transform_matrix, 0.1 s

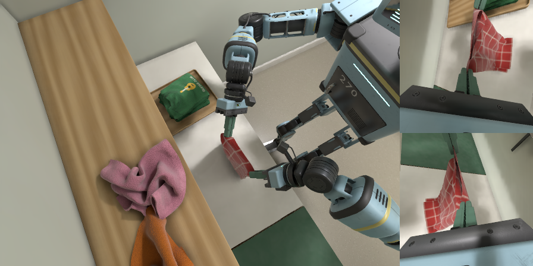R 596 -78 310, 42 65 -63, 83 0 55, 2. L 587 86 316, 50 -38 -77, -84 -1 -54, 2. Base. Camera 802 123 1044, -15 -31 -94, -91 42 0
right matrix: -0.360 0.834 0.419 0.596 0.759 0.000 0.651 -0.078 0.543 0.552 -0.633 0.310; gripper: 0.002
left matrix: -0.203 -0.839 0.505 0.587 -0.923 -0.008 -0.384 0.086 0.326 -0.544 -0.773 0.316; gripper: 0.002
base: 0.000 0.000 0.000

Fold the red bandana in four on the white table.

right matrix: -0.387 0.819 0.424 0.620 0.752 0.014 0.659 -0.082 0.533 0.574 -0.622 0.292; gripper: 0.000
left matrix: -0.195 -0.824 0.532 0.608 -0.927 -0.022 -0.374 0.082 0.320 -0.566 -0.760 0.298
